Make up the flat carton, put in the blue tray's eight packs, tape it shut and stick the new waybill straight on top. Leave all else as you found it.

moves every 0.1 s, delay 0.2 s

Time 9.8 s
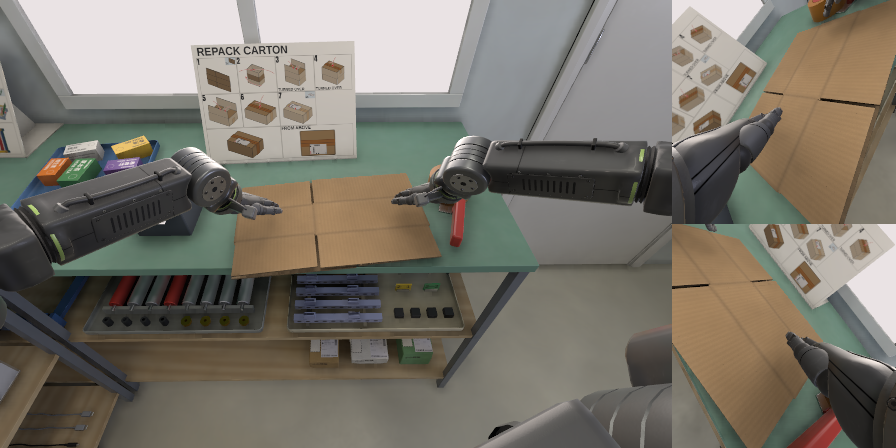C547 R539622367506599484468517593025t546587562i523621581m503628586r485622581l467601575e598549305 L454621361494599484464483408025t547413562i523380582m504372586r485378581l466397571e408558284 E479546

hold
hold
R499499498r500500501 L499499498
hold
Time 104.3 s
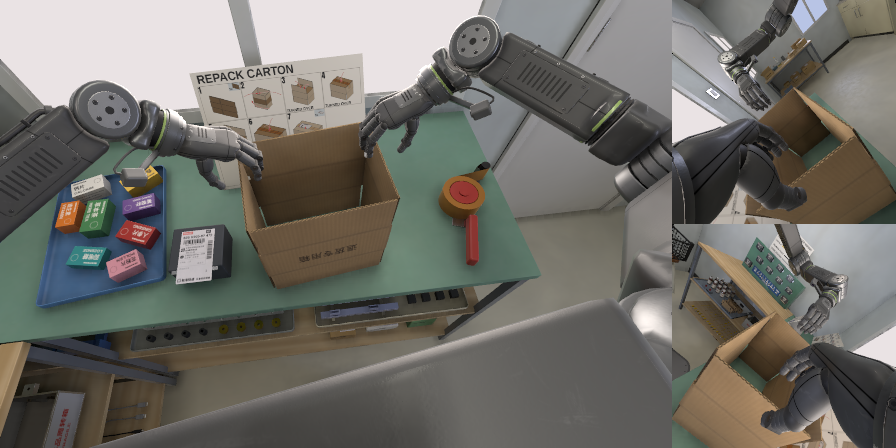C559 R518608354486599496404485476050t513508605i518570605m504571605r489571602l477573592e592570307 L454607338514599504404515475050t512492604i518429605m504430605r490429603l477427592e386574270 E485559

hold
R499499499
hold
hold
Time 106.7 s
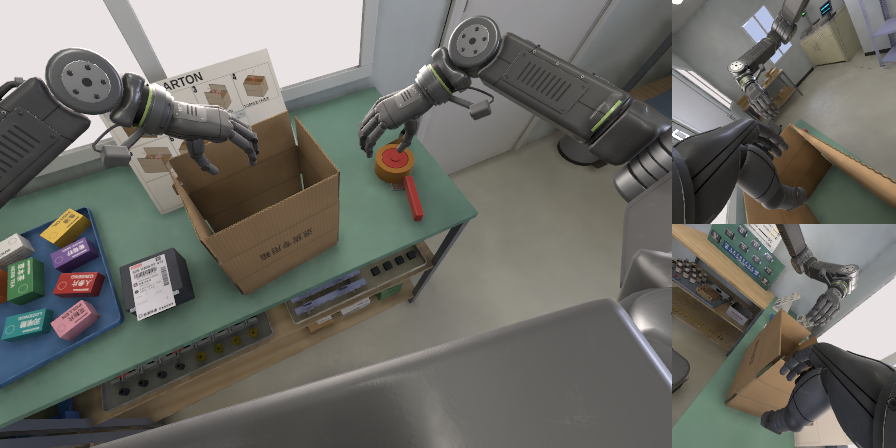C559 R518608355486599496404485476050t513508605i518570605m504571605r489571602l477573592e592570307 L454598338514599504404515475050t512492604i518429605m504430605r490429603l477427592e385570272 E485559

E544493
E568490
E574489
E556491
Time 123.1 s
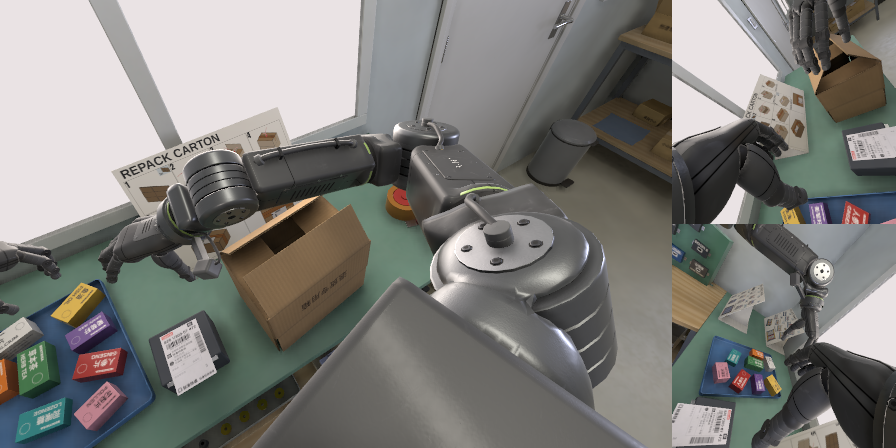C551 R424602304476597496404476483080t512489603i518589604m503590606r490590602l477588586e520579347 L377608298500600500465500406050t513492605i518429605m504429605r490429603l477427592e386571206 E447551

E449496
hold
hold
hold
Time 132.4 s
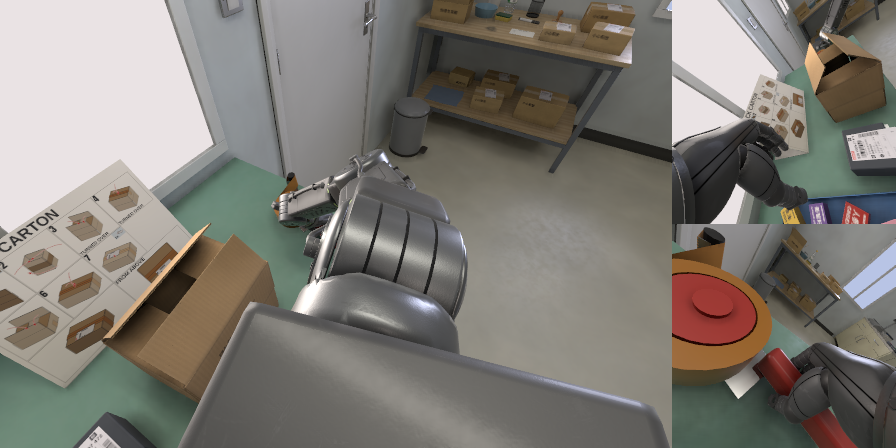C550 R484685404500600500568500573005t514519605i518539600m504534597r491533594l481539588e510590349 L361609250500600500501500400050t513492605i518429605m504429605r490429603l477427592e403572167 E425549

Rt494471493i499495496r500489488l505490492
Rt495477492i500496497r499490488
Rt492485492r498490488l504494494
Rt490497496i499497498r499491488
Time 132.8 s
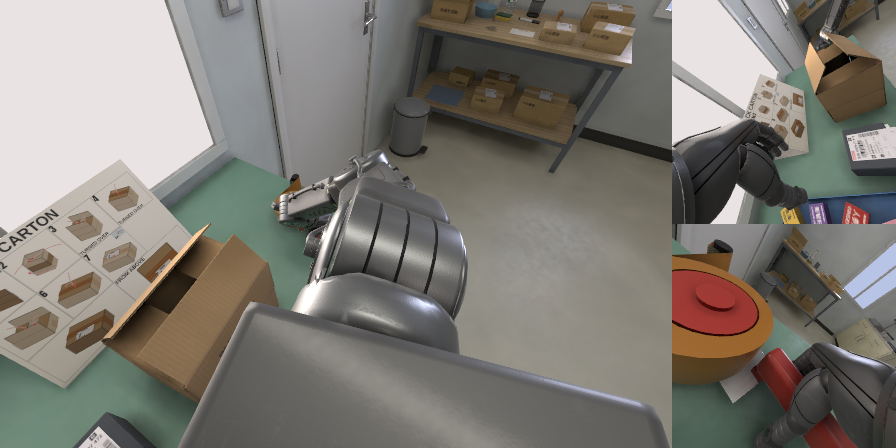C550 R485686403500600500568500573037t509482600i517532595m504532595r492525587l482530583e510590348 L361609250500600500501500400050t513492605i518429605m504429605r490429603l477427592e403572167 E425549

Rt489508500i499496497
hold
Rt497511504i499496496
Rt500507504i498494495r500492488
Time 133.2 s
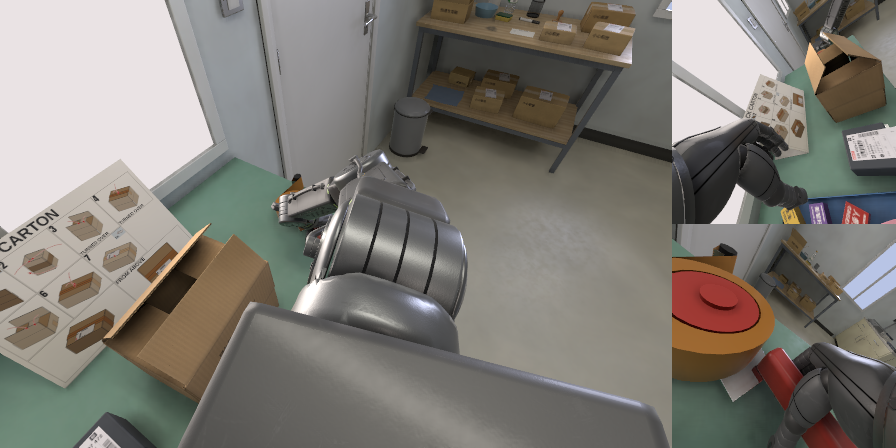C550 R485686403500600500568500574042t499477595i516531594m504532595r491523586l482529582e510590349 L361609250500600500501500400050t513492605i518429605m504429605r490429603l477427592e403572167 E425549

Rt501505503i498493494
Ri498493494
Rt498503500i498493493r499493489
Rt498504501r499493490
R501497498
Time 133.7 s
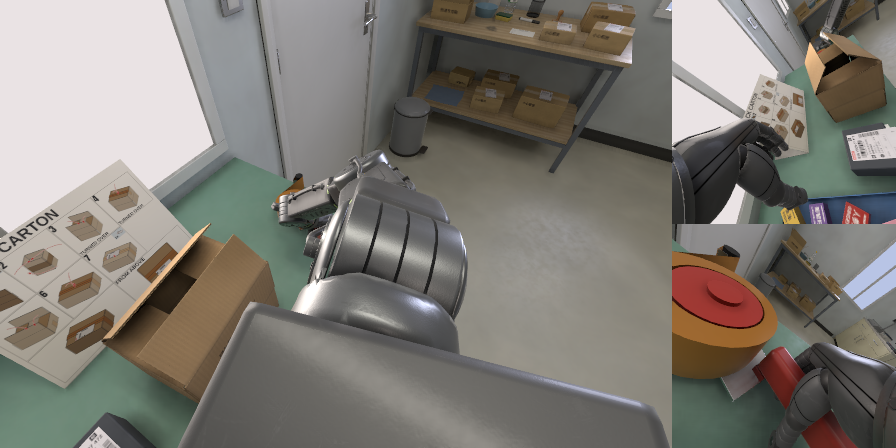C550 R485686403500600500568499574037t500481597i516530593m504532595r492523585l482529581e510590348 L361609250500600500501500400050t513492605i518429605m504429605r490429603l477427592e403572167 E425549

hold
hold
hold
R500495498505500496500
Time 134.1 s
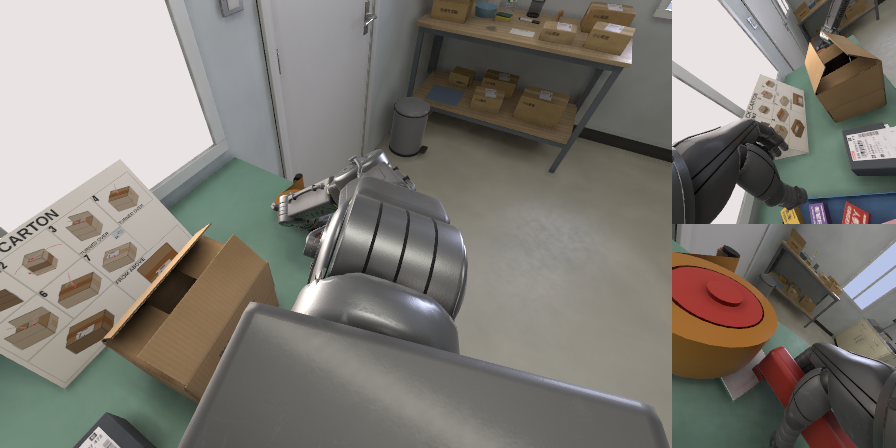C550 R485686403500600501568499574038t499480596i516529592m504532595r491523585l482529581e510590349 L361609250500600500501500400050t513492605i518429605m504429605r490429603l477427592e403572167 E425549

R499493497510500491500
R498491496514500487500
R498490496515500487500
R498491497512500490500
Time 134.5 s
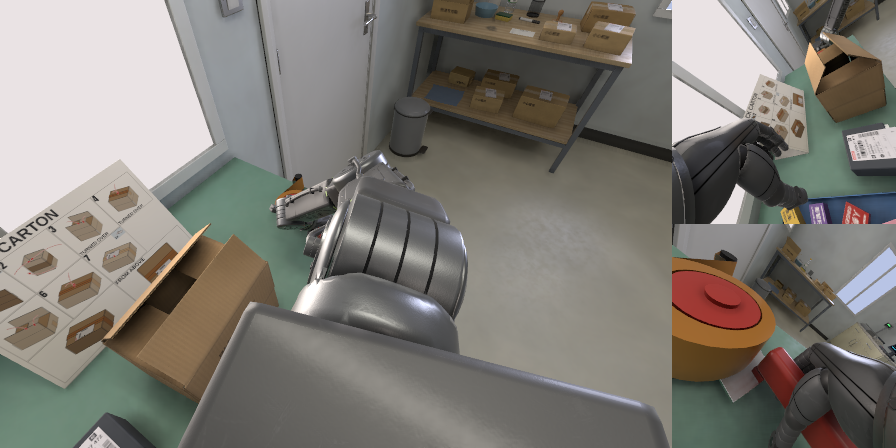C550 R485685403506600506568491573038t500480596i516529592m504532595r491522585l482528581e510590348 L361609250500600500501500400050t513492605i518429605m504429605r490429603l477427592e403572167 E425549

Ri498494493
Rt497504501i498493493r500495493
R501498499
Rt497503500i497493492
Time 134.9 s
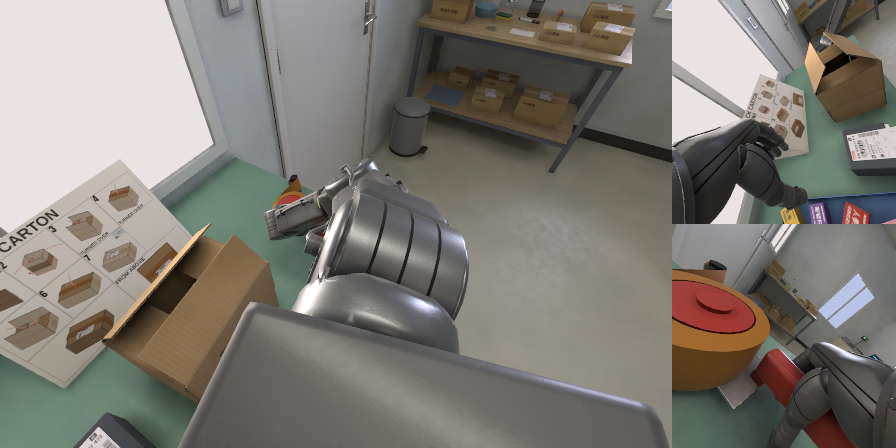C550 R485683403517597517566476571036t501481597i516529591m504532595r491521583l482528581e507593347 L361609250500600500501500400050t513492605i518429605m504429605r490429603l477427592e403572167 E425549

Rr500496494
Rt502497500i501499496m500496493r502501497l503500497
Rt503499502i501499497m500490489
Rm500491489
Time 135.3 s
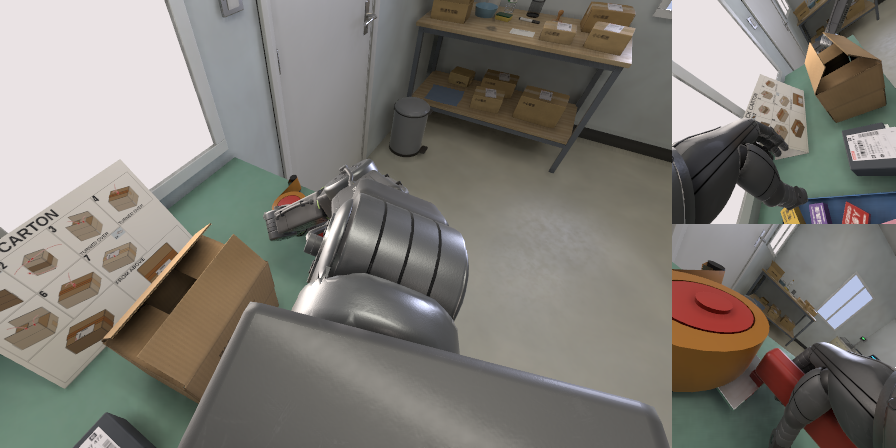C550 R484683403517597518566475571036t499481596i515528590m504532595r491520582l482528580e506593347 L361609250500600500501500400050t513492605i518429605m504429605r490429603l477427592e403572167 E425549

Rt499501500m500494490r501500498
Ri500499498m500498493r501500498l503500498
Rt499500500m500499494
Rt502502501m501498492r501501498l502500498
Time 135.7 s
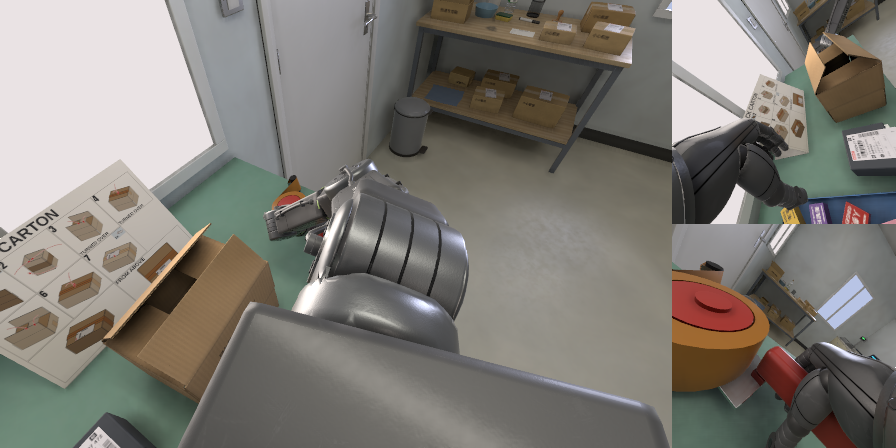C550 R485683403517597518566475571032t503481598i516529589m504523582r493522580l483528579e506593347 L361609250500600500501500400050t513492605i518429605m504429605r490429603l477427592e403572167 E425549

hold
Rt502501500i500499498m500498492
Rt501502501m500497491
hold
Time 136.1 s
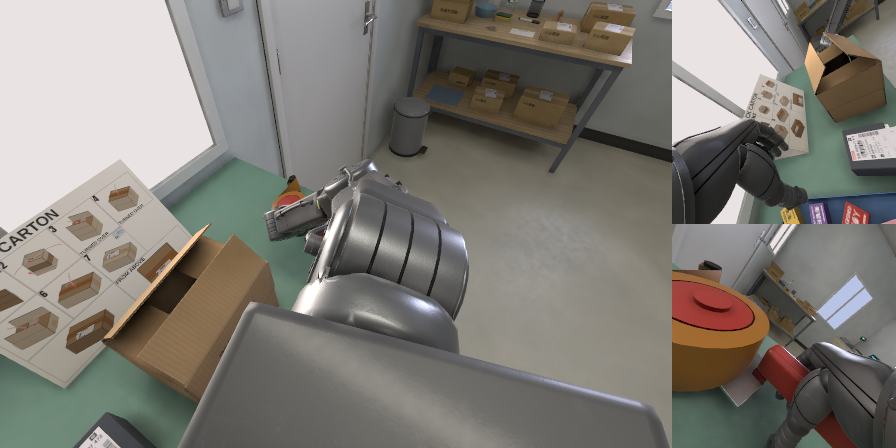C550 R484683403517597518566475571031t504482599i517529588m505523579r494523578l484528577e506594347 L361609250500600500501500400050t513492605i518429605m504429605r490429603l477427592e403572167 E425549

Ri501500498
Rt501502500
Ri501500498
Rt496503501i499497493m500502497r498501496l501500497
Rt492508502i498496492m500499493r499497491l503495492
Ri498496494r499497491l503495491
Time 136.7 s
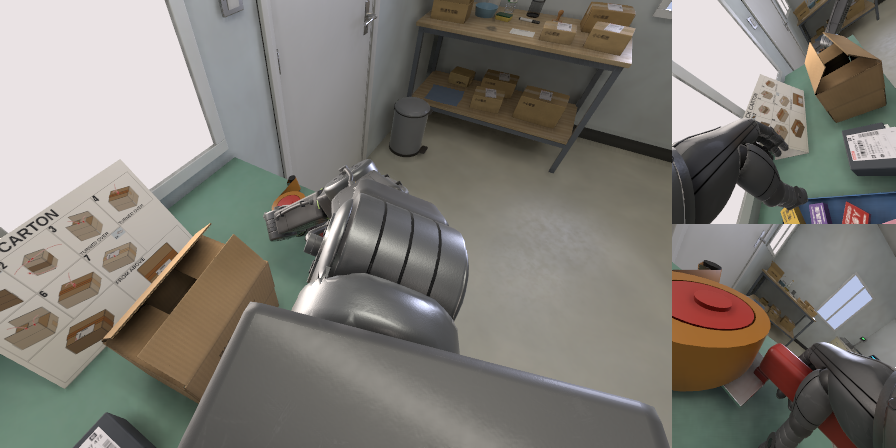C550 R485683403517597518566475571028t506485600i518529585m505523577r494523577l484528577e506594347 L361609250500600500501500400050t513492605i518429605m504429605r490429603l477427592e403572167 E425549

Rt497507502i499497497m500497492r500498491l503496491
Rt502503502m500498493r500497490l503498493
Rt503501501i500498498r499497489l503499493
Rm500500494r499496488l503498492
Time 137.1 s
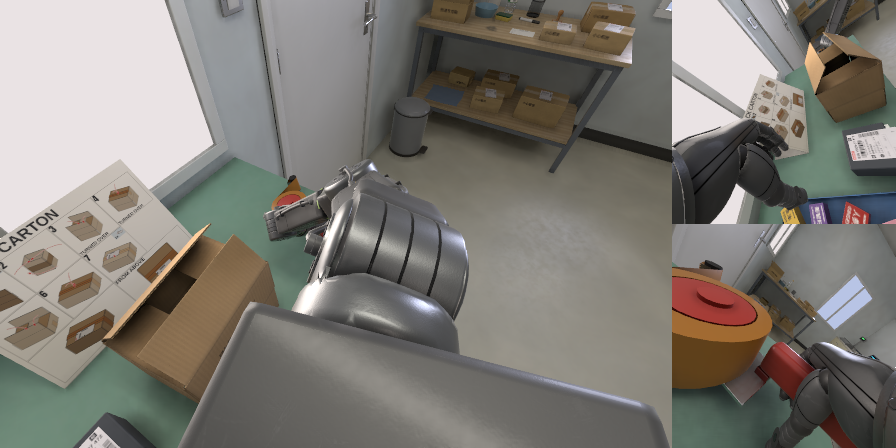C550 R485683403517597518566475571021t499491602i516527580m504523574r493521571l484524569e506594347 L361609250500600500501500400050t513492605i518429605m504429605r490429603l477427592e403572167 E425549

Rt499501500r499497488l504497491
hold
hold
R500483499t498503500l503501496
